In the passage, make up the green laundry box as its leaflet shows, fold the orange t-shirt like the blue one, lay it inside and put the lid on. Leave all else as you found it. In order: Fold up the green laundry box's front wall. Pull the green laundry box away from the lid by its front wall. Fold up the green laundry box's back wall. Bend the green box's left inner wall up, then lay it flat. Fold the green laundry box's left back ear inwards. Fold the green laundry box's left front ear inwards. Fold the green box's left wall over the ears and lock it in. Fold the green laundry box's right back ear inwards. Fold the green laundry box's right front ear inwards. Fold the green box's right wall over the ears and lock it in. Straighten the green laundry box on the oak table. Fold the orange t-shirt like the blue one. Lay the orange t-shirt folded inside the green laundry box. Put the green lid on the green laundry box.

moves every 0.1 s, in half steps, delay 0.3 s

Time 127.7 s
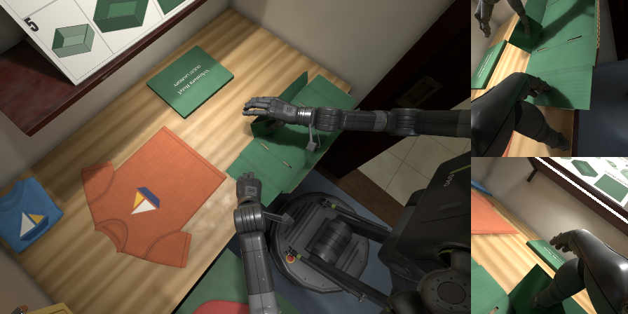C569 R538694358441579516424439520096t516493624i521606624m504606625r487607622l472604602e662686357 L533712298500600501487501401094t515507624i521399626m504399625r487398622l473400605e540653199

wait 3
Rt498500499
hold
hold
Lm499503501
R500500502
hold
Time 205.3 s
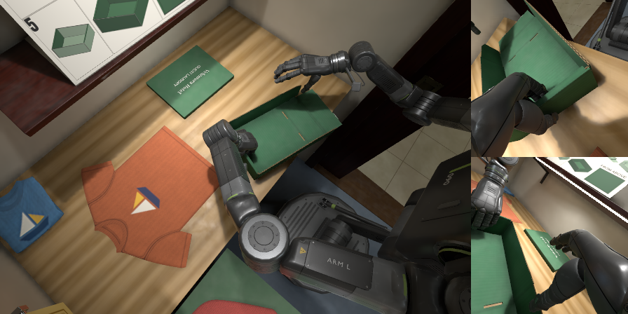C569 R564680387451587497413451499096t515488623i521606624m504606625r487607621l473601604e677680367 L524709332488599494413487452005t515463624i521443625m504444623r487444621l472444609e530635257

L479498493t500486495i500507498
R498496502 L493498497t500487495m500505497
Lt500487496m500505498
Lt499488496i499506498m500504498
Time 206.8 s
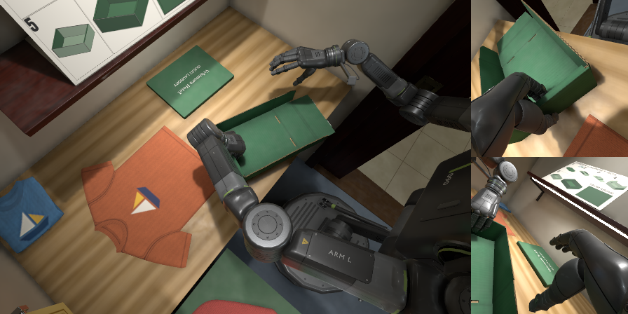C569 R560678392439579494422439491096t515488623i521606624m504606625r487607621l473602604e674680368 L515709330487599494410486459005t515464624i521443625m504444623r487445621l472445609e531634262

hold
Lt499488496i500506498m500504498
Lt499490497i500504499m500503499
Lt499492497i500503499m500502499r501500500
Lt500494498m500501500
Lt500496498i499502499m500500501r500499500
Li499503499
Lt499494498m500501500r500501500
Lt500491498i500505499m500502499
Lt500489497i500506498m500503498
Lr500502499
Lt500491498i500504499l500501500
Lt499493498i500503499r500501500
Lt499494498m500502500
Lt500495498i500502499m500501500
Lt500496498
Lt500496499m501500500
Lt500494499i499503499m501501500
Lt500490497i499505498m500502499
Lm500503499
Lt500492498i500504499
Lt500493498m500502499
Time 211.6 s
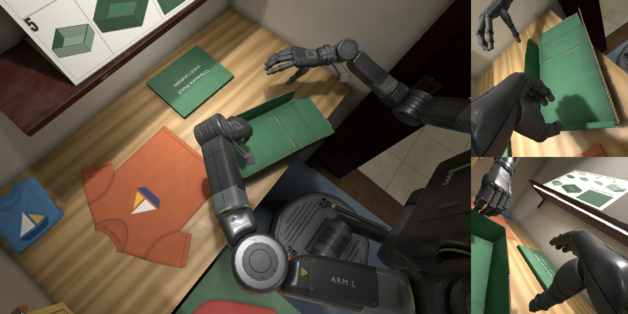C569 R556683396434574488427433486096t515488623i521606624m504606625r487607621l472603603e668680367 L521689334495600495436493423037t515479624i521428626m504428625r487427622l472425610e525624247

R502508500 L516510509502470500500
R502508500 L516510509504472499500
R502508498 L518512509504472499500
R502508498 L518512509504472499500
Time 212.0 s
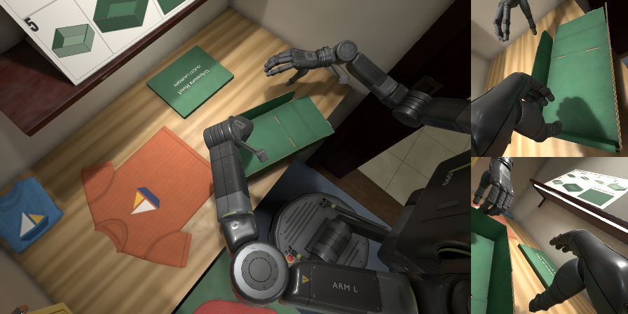C569 R556685396434574488427433486096t515488623i521606624m504606625r487607621l472603603e668681367 L523689336497600496454495411037t515479624i521428626m504428625r487427622l472425610e524622244

R502508498 L516512509504472499500
R502508500 L516512509504472499500e500480510
R500508500 L516514509502472500500e501480516
R502508500 L516512509502470500500e502476514
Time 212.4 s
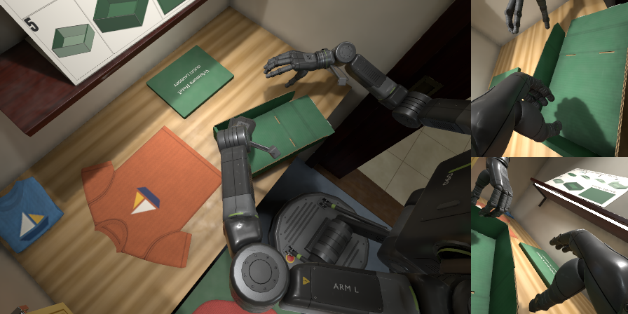C569 R556687395434574488427433486096t515488623i521606624m504606625r487607621l472603603e668681366 L526692338499600498472498404037t515479624i521428626m504428625r487427622l472425610e524621243

R502508498 L514518508502474500500
R502508498 L509530505502482500500
R502510498 L506546499502488500500
R500508500 L502548498500490500500
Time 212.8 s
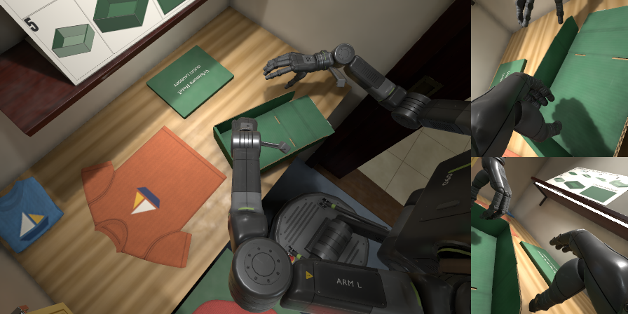C569 R556689396434574488427433486096t515488623i521606624m504606625r487607621l472603603e667682365 L529695340499600499492499400037t515479624i521428626m504428625r487427622l472425610e524617245

R500508498 L502546500500492500500
R502508498 L502548500500492500500e505526515
R502506498 L500540498
L500520498500496500500
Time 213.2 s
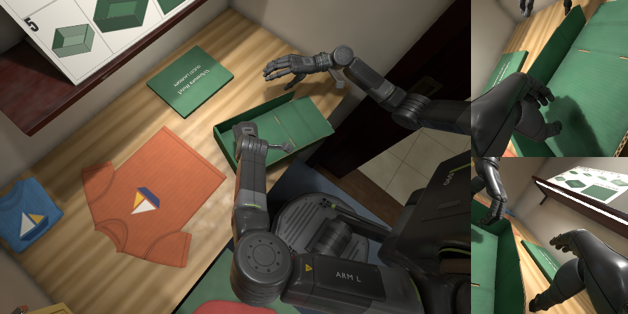C569 R556691396434574488427433486096t515488623i521606624m504606625r487607621l472603603e667682364 L530703341500600500502500400037t515479624i521428626m504428625r487427622l472425610e525619247

hold
L502498500
hold
hold
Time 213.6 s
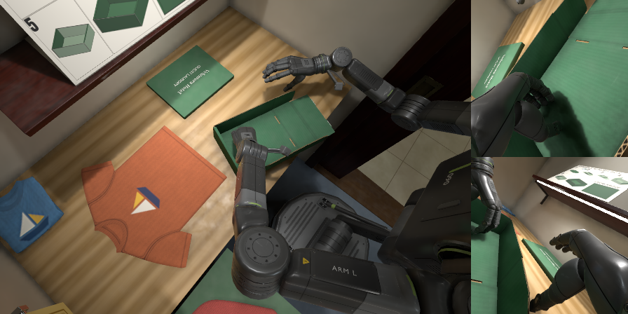C569 R556693396434574488427433486096t515488623i521606624m504606625r487607621l472603603e667682364 L530711341500600500506500400037t515479624i521428626m504428625r487427622l472425610e526624249

hold
R502496500
hold
hold
R502496498
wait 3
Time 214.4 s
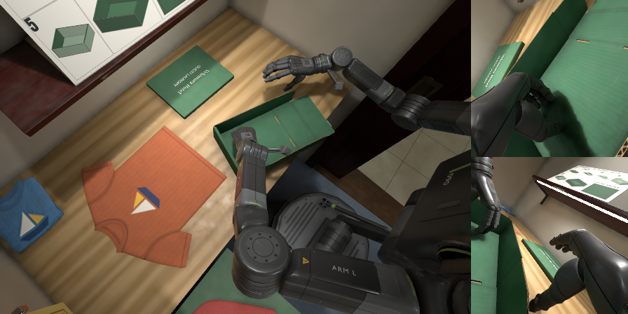C569 R556692396434574488427433486096t515488623i521606624m504606625r487607621l472603603e667682364 L530711341500600500507500400037t515479624i521428626m504428625r487427622l472425610e526624249

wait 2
L502502498
L502508498
L502512498
L502512500
L502518498
L502522498
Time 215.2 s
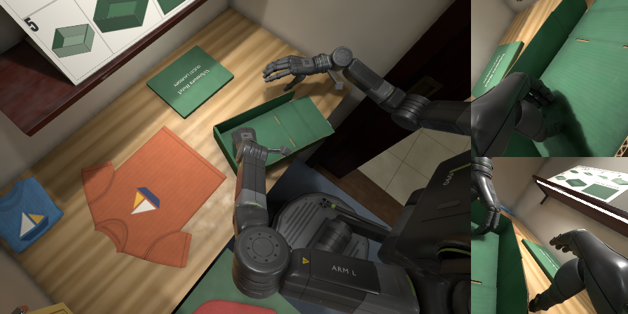C569 R556692396434574488427433486096t515488623i521606624m504606625r487607621l472603603e667682364 L530712341500600500507500400037t515479624i521428626m504428625r487427622l472425610e526624249

L501524496500500500500t501498500i500498500
hold
L501526494t501497500i500497500
Lt501496500i500497500m500499500
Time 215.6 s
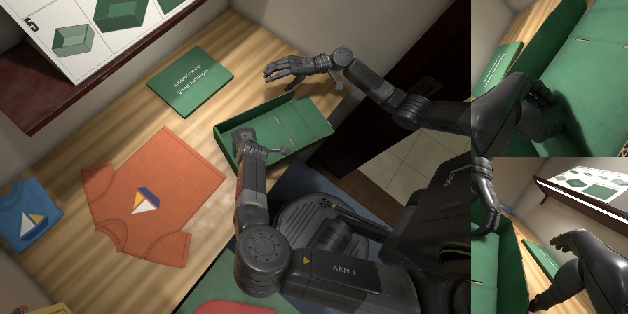C569 R556692395434574488427433486096t515488623i521606624m504606625r487607621l472603603e667682364 L530712341500600500507500400037t514481624i521429625m504428625r487427622l472425610e526625250

hold
Li500499500
Lt501492499i500503500m500502500
Lt502486498i500506500m500503500
L499528494t502482497i500508499m500504499
hold
L501528494t502486498i500506499
Lt501493499i500502500m500499500
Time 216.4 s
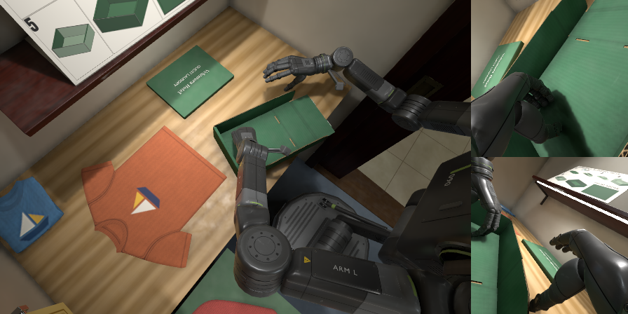C569 R556692395434574488427433486096t515488623i521606624m504606625r487607621l472603603e667682364 L530712342500600500507500400036t514480624i521429625m504430625r487427622l472425610e526625250

Lt501497500i500498501m500498501
Lt501499500i500497501
Lt501500501i500496501m500498501
R498500500 Lt501501501
R499502496 Lt501502501i500495501
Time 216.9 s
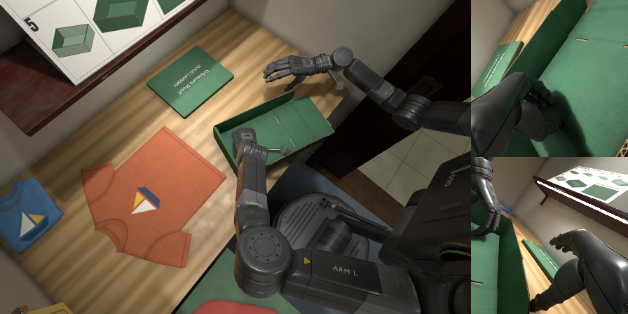C569 R556692395434574488427433486096t515488623i521606624m504606625r487607621l472603603e667682364 L530712341500600500507500400026t515474623i521434624m504431624r487427622l472425610e526625250

R500502490 Li500495501
R502502487 Lt501502501
R502500487 Lt501502501i500495501m500497501
R502502489
R502502489 Lt501503501
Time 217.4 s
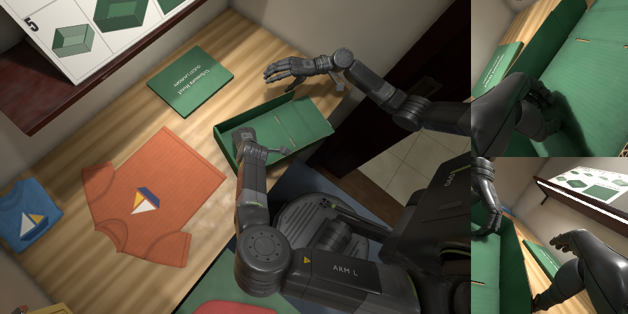C569 R557692394434574488427433486096t515488623i521606624m504606625r487607621l472603603e668683363 L530712342500600500507500400028t514475623i521434624m504430625r487427622l472425610e526625250

R502502489
R502500489 Li500495501
R502500489
R502502489
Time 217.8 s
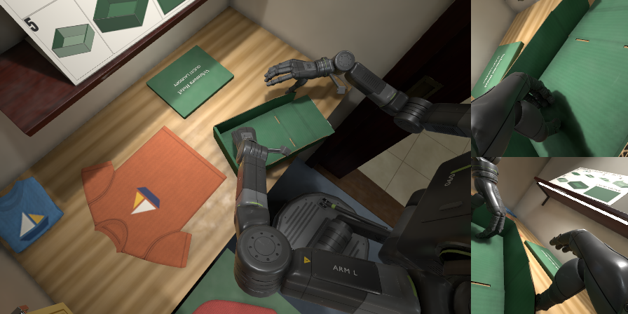C569 R558692391434574488427433486096t515488623i521606624m504606625r487607621l472603603e669684362 L530712342500600500507500400029t514475623i521433624m504430625r487427622l472425610e526625250

R502502487t501500500
R502500487
R502500487t501501500
R502500489
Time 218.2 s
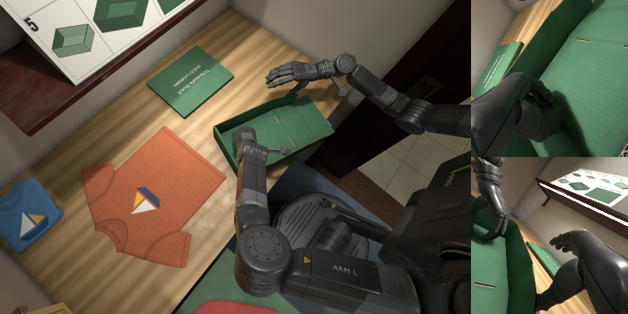C569 R558692389434574488427433486096t514488623i521606624m504606625r487607621l472603603e671684361 L530712342500600501507501400029t514475623i521433624m504430625r487427622l472425610e526625250

R500502490t502501500
R500502490t502500500
R500500488t502500500
R500500488
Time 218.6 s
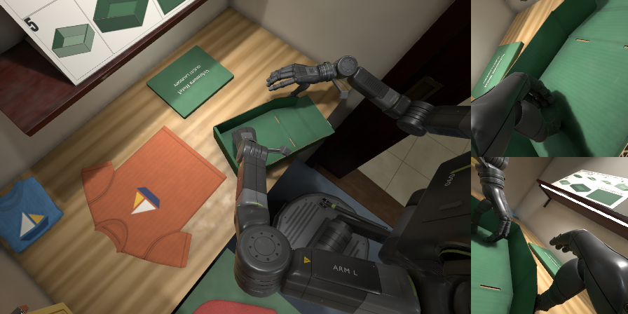C569 R559692387434574488427433486096t514489623i521606624m504606625r487607621l472603603e672685360 L530712342500600501507501400029t514475623i521433624m504430625r487427622l472425610e526625250

R500500488t502502500
R500500488t502503501
R500500488
R500500488
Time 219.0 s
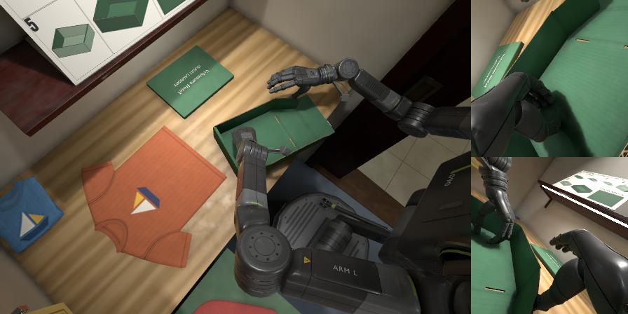C569 R559692384434574488427433486096t515489623i521606624m504606625r487607621l472603603e673686359 L530712342500600501507501400029t514475623i521433624m504430625r487427622l472425610e526625250

R498500488t501501500
R496500489
R494500489
R496500489
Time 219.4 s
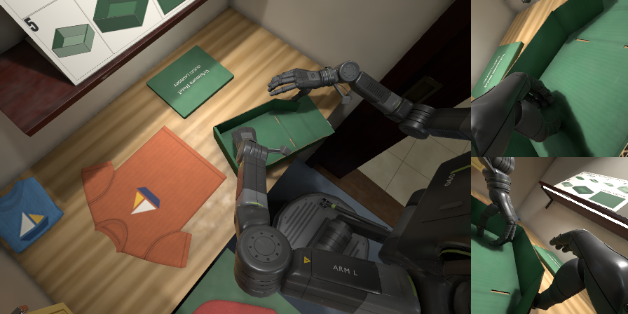C569 R560692382434574488427433486096t516491623i521606624m504606625r487607621l472603603e675686358 L530712342500600501507501400029t514475623i521433624m504430625r487427622l472425610e526625250

R496500489
R496500487
R496500487t502501500
R494500487
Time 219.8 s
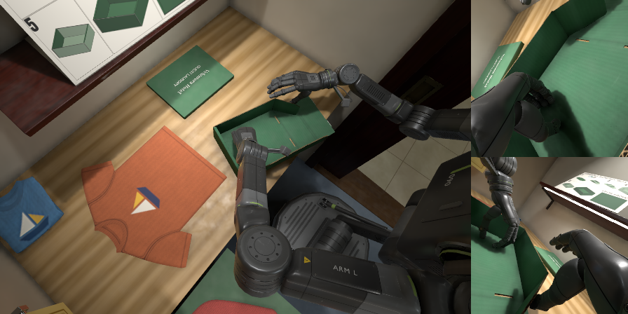C569 R559692380434574488427433486096t515491623i521606624m504606625r487607621l472603603e675687357 L530712342500600501507501400029t514475623i521433624m504430625r487427622l472425610e526625250

R494500489t502501501
R492500491t502501501
R492500491
R492500489
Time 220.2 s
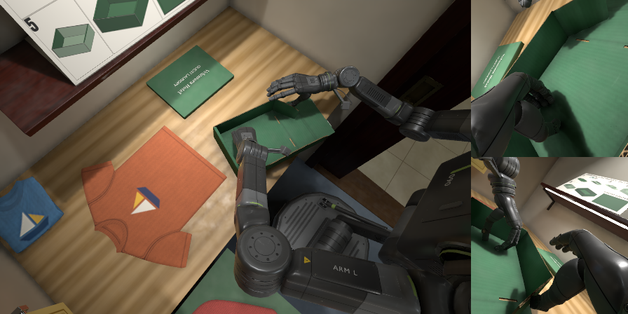C569 R559692377434574488427433486096t515491623i521606624m504606625r487607621l472603603e675688356 L530712342500600501507501400029t514475623i521433624m504430625r487427622l472425610e526625250

R492500489t502500500
R492500489
R490500491
R490500491
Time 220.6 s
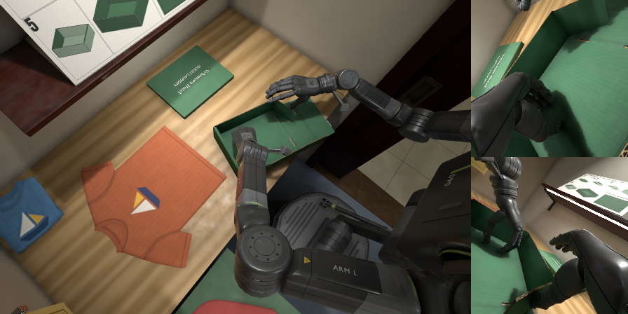C569 R558692375434574488427433486096t515492624i521606624m504606625r487607621l472603603e675688356 L530712342500600501507501400029t514475623i521433624m504430625r487427622l472425610e526625250

R490502491
R488500492
R488500492
R488500492
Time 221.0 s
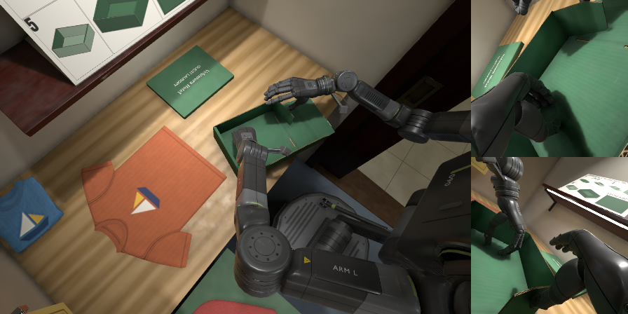C569 R556692373434574488427433486096t516491623i521606624m504606625r487607621l472603603e674688355 L530712342500600501507501400029t514475623i521433624m504430625r487427622l472425610e526625250

R488502492
R488500492t501501500
R489500494
R487500494
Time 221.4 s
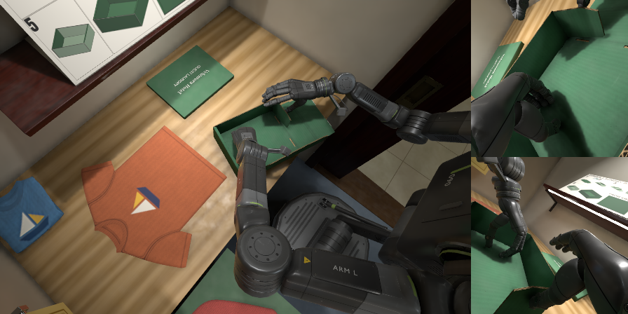C569 R554692371434574488427433486096t516491623i521606624m504606625r487607621l472603603e672689354 L530712342500600501507501400029t514475623i521433624m504430625r487427622l472425610e526625250

R487500494
R487500494
R487500496
R485500496
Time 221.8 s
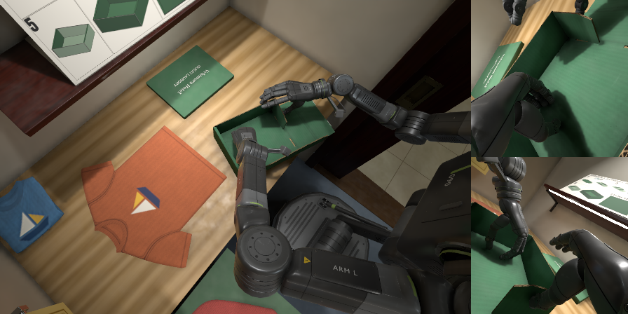C569 R552692369434574488427433486096t516491623i521606624m504606625r487607621l472603603e671689354 L530712342500600501507501400029t514475623i521432624m504430625r487427622l472425610e526625250

R485502496
R487502496t500501500
R487502498
R486500498
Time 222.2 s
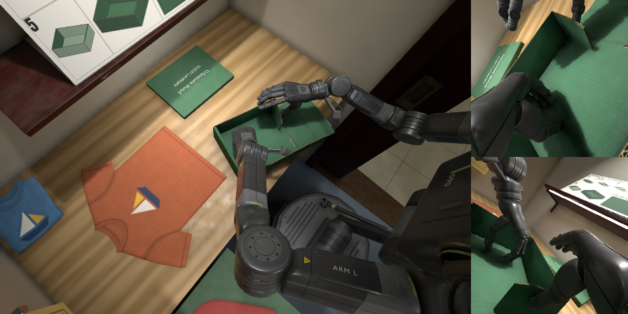C569 R550692368434574488427433486096t516491623i521606624m504606625r487607621l472603603e669689353 L530712342500600501507501400029t514475623i521432624m504430625r487427622l472425610e526625250

R486500498t500502501
R486500498
R486500500
R486500500t501501500
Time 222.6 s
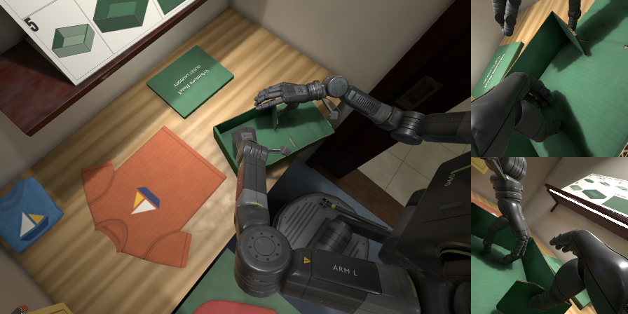C569 R548692368434574488427433486096t516491623i521606624m504606625r487607621l472603603e667689353 L530712342500600501507501400029t514475623i521432624m504430625r487427622l472425610e526625250

R486500500
R486500500
hold
hold
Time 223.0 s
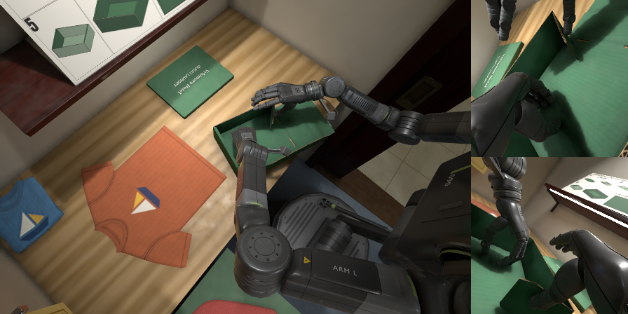C569 R545692367434574488427433486096t516491623i521606624m504606625r487607621l472603603e665688353 L530712342500600501507501400029t514475623i521432624m504430625r487427622l472425610e526625250

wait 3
R496502503t500502500
R495504505
Rt500501500
hold
